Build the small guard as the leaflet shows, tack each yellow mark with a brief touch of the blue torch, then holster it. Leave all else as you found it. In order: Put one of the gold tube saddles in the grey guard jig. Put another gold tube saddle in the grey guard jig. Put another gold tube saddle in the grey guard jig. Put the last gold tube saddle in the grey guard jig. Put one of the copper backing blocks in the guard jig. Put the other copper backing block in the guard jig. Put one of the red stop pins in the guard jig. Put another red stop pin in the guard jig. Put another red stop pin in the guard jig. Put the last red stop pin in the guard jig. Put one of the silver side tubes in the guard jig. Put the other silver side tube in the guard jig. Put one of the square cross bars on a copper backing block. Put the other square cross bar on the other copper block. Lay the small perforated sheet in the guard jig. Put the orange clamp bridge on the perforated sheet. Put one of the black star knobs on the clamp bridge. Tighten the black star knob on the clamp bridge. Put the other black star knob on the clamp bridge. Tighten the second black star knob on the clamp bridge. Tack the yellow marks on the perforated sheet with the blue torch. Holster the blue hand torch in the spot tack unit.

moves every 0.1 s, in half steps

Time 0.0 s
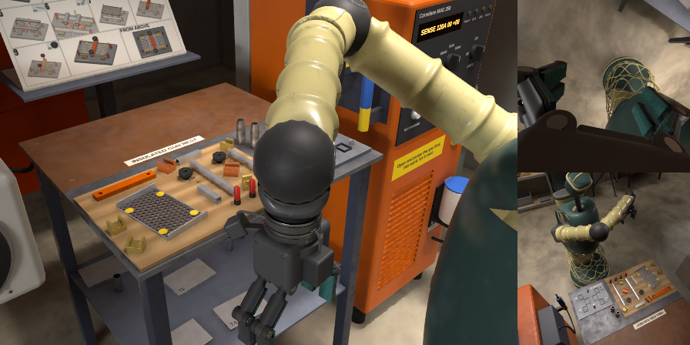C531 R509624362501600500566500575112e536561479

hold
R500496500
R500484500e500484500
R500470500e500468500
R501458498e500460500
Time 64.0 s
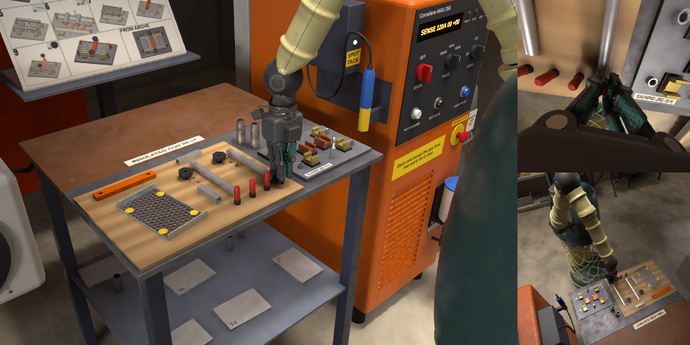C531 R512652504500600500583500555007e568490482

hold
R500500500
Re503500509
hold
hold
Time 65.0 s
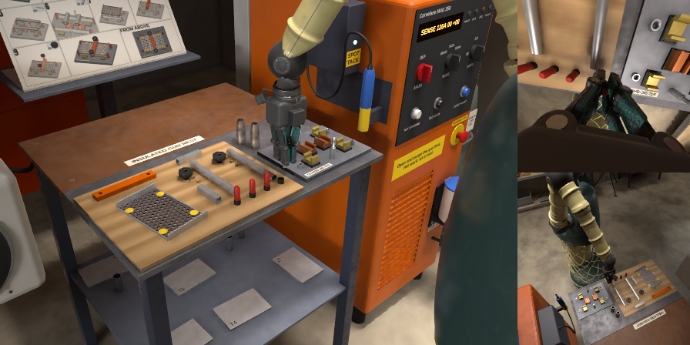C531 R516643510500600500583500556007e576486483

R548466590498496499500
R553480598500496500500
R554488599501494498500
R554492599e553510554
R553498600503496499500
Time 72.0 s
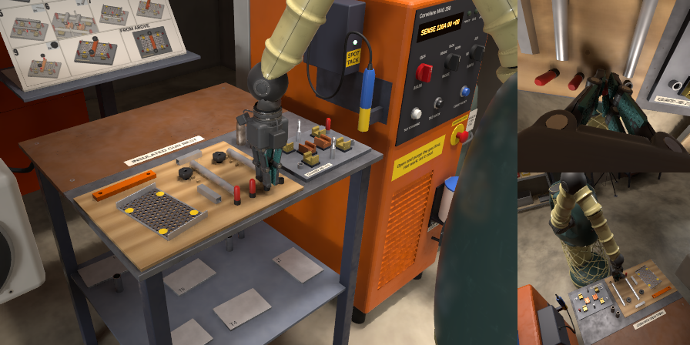C531 R504652497500600499584500555007e563491477

hold
R502476501
R507452504
R531438525500498500500
R555436551501496498500
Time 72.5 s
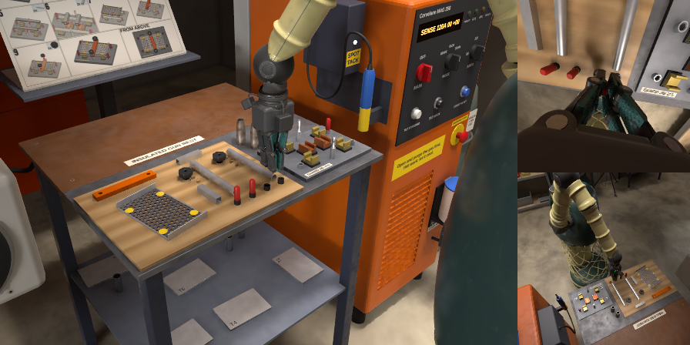C531 R509642501500600500583500556007e571486477

R568446567500496500500e588468534
R575458572500496500500e589476540
R580468575501496498500e582482535
R582472576501496498500
R582478576501496498500
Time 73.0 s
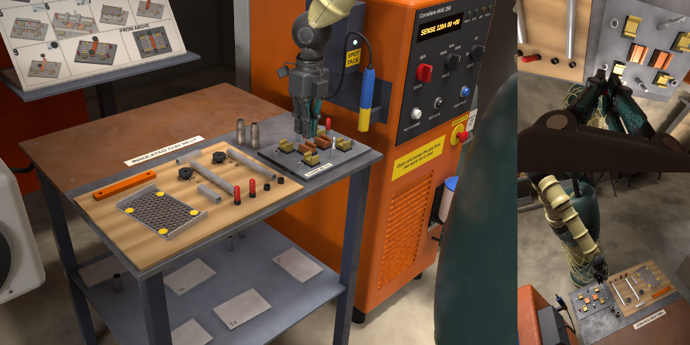C531 R530631521499600499581501559007e595480487

R583484577501496498500
R582492579501496498500
R583500577501494498500
R583510577
R580524575502496497500e547516545
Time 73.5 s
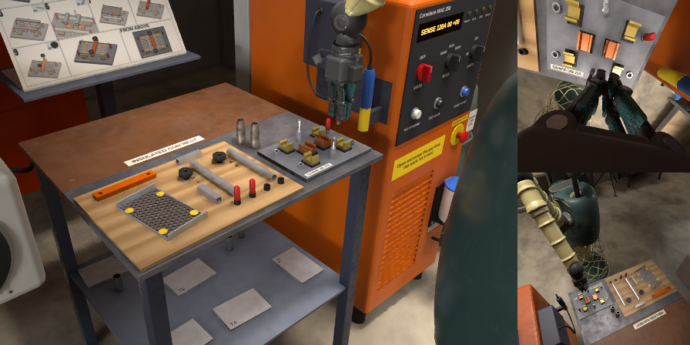C531 R553631542499600499578501563007e615480498

R568542564502496497500e527524549
R554556553503496499500e504526548
R532556531e486524539
R514546512
R505524503
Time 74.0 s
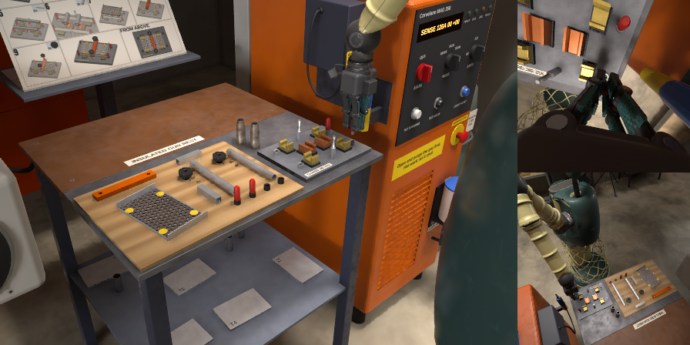C531 R563645552500600500576500565007e617487510

R500506500
R500498500500500500500
hold
R498502499
R499510497
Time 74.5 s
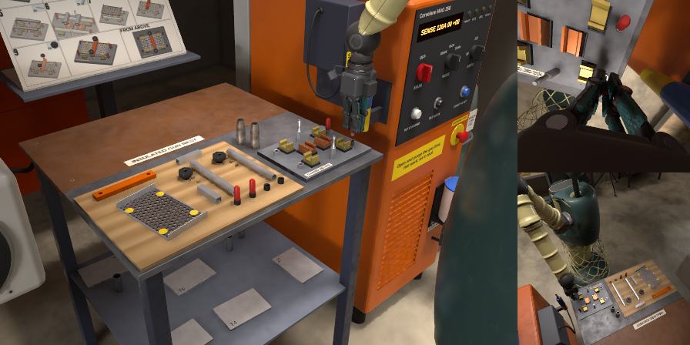C531 R563645552500600500576500564007e616487511

R501518498
R500520500
R500516500
R500514500
R501512498
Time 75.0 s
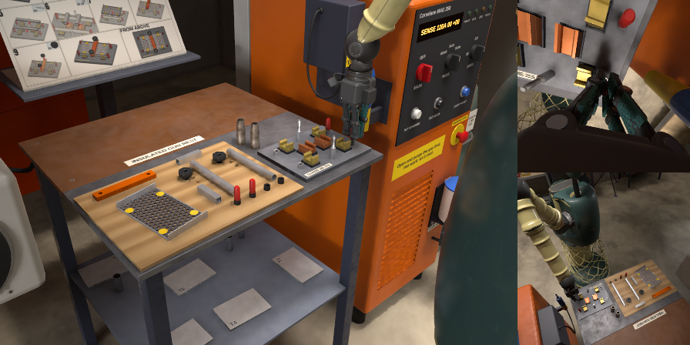C531 R563650552500600500576500565007e613490513

R498512499
R498510499
hold
hold
R500500500500500500515
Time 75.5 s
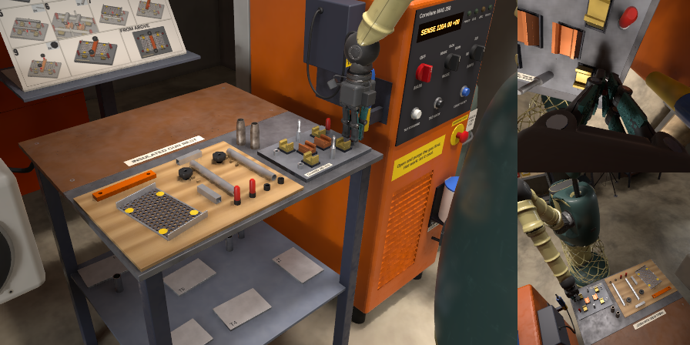C531 R563651552500600500576500565007e612490514

R500500500500500500510
hold
hold
hold
hold
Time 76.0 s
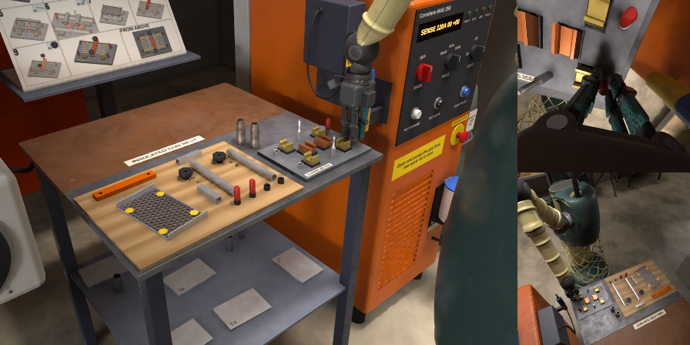C531 R563651552500600500576500565017e612491514

hold
R499470497
R493442493500500500518
R473426472500502500500
R447424450
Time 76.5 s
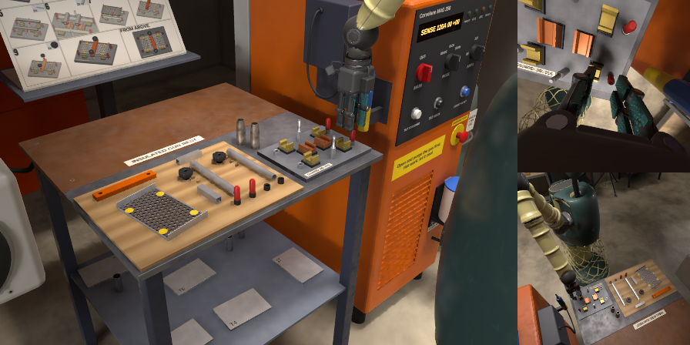C531 R559639548500600500577500564035e616485507

R426438434500504500500e481470439
R417460423500504500500e459480446
R413480418498504499500e443488452
R408490415498504499500e435494457
R408498415499504502500e431498459
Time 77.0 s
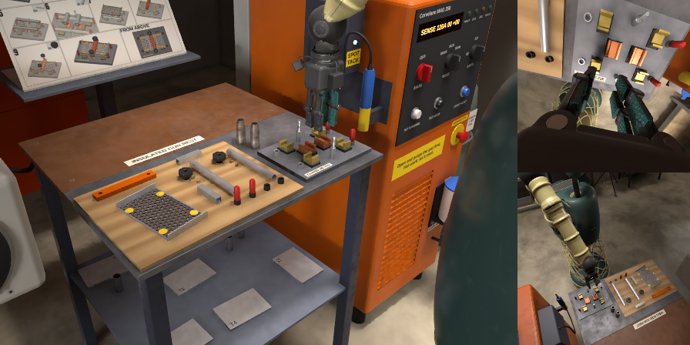C531 R535631526501600500579499561035e603479491

R408504415499504502500e428502460
R410510416499504502500
R410514416497504501500
R410518416497504501500
R410524419499504502500
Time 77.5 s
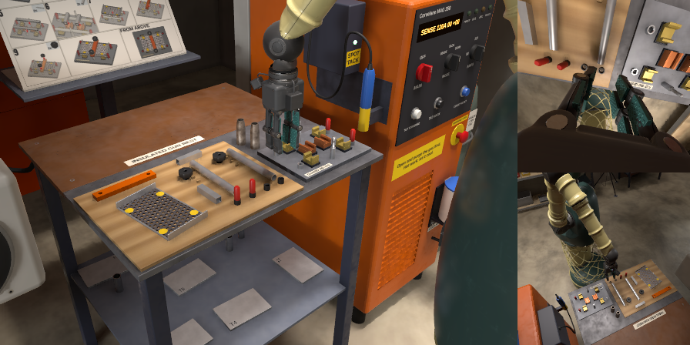C531 R511634503501600500582499558035e582481478

R417530423499504502500
R426534431499504502500
R446532452499504502500
R468528472
R487518487
